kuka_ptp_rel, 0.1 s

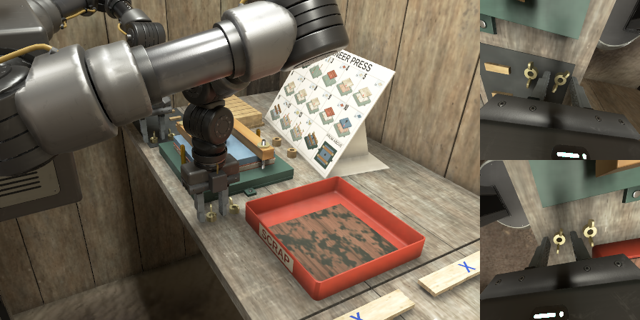R joints 105 12 -121 128 -60 -4 112, 380 -121 -12, 0 0 -100, 100 -1 0, 40. L joints 107 45 -125 132 -65 -6 81, 391 301 -9, 0 0 -100, -100 3 0, 39. Torso joints 677. Base. Camera 94 -754 488, 43 77 -47, 87 -49 0

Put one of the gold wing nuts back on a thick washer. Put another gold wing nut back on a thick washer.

R: PTP_REL {A1 -0.05, A2 0.00, A3 -0.02, A4 -0.10, A5 0.01, A6 0.00, A7 -0.09}
L: PTP_REL {A1 -0.03, A2 -0.03, A3 0.01, A4 -0.07, A5 0.01, A6 0.02, A7 -0.03}
